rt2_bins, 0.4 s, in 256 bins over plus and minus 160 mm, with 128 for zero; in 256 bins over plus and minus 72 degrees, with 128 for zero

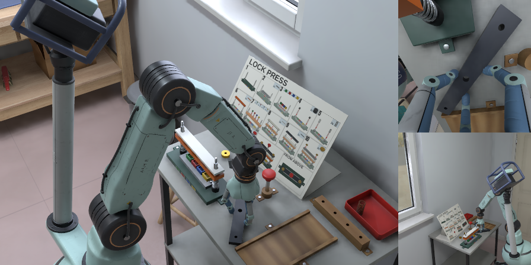R 331 -51 817, -3 4 -100, 68 -73 -5, 58, tips 0 -22 150, 38 24 147, -37 25 146. Base. Camera -353 -783 1990, 45 61 -65, 81 -59 0

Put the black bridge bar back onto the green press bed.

0 128 127 145 128 128 128 176 128 128 128 128 128 128 128 128 128 128 128 128
